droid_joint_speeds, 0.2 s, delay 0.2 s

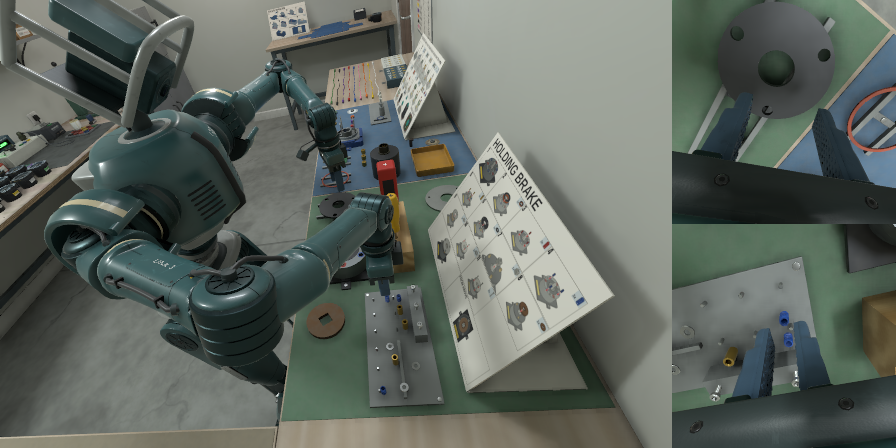R joints 95 26 -109 98 -88 72 -116, 449 -84 65, 0 0 -100, -11 99 0, 19. L joints 101 80 -113 138 -98 80 -95, 296 290 88, 0 0 -100, -44 90 0, 53. Torso joints 419. Base. Camera 526 -527 637, -24 73 -64, 97 14 -20

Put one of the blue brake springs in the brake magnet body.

[-0.04, -0.05, -0.14, -0.05, -0.04, -0.15, 0.01, 0.83, -0.01, 0.00, -0.01, 0.00, -0.01, -0.01, 0.00, 0.52, 0.003, 0.000, 0.000, 0.00]
